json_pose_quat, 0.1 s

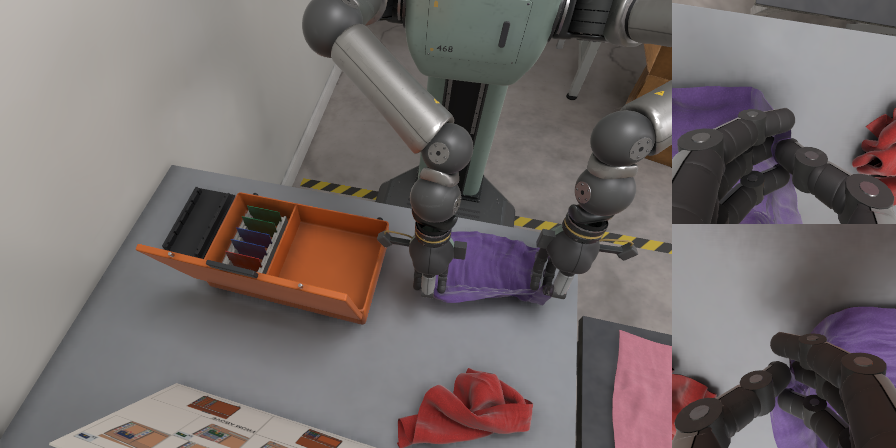R 639 17 87, 16 7 -98, -98 -6 -17, 0, tips 0 -4 143, 23 1 144, 0 12 148, -23 1 144. L 600 224 112, 22 -4 -97, 97 6 22, 0, tips 0 3 142, 23 -2 144, 0 -12 147, -23 -2 144. Base. Camera 1040 26 896, -51 -23 -83, -29 95 -9
{"right": {"position": [0.639, 0.017, 0.087], "rotation": [0.082, -0.726, 0.682, -0.035], "gripper": 0.000, "thumb": [0.000, -0.004, 0.143], "index": [0.023, 0.001, 0.144], "middle": [0.000, 0.012, 0.148], "ring": [-0.023, 0.001, 0.144]}, "left": {"position": [0.600, 0.224, 0.112], "rotation": [0.094, 0.684, 0.721, 0.061], "gripper": 0.000, "thumb": [0.000, 0.003, 0.142], "index": [0.023, -0.002, 0.144], "middle": [0.000, -0.012, 0.147], "ring": [-0.023, -0.002, 0.144]}, "base": [0.000, 0.000, 0.000]}

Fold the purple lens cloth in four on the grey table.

{"right": {"position": [0.650, 0.018, 0.081], "rotation": [0.077, -0.729, 0.679, -0.034], "thumb": [0.000, 0.003, 0.140], "middle": [0.000, 0.001, 0.143], "ring": [-0.023, 0.002, 0.143]}, "left": {"position": [0.608, 0.224, 0.110], "rotation": [0.091, 0.681, 0.725, 0.060], "thumb": [0.000, -0.002, 0.139], "middle": [0.000, -0.001, 0.143]}}
